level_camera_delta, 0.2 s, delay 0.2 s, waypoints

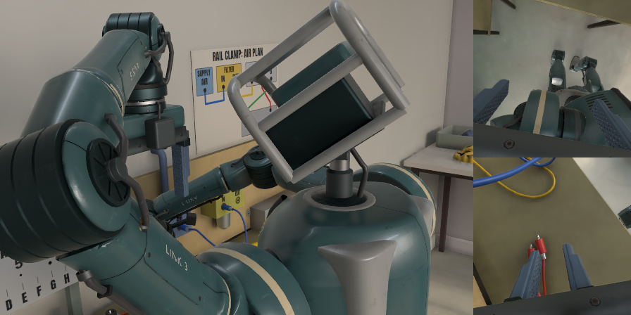R -140 602 1098, 42 87 25, 51 1 -86, 30. L -125 221 608, 0 100 0, 64 0 77, 110. Base. Camera 677, -1 27 96, 100 3 0

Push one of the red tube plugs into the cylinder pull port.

R497505501500503500500 L500500500 B500500500
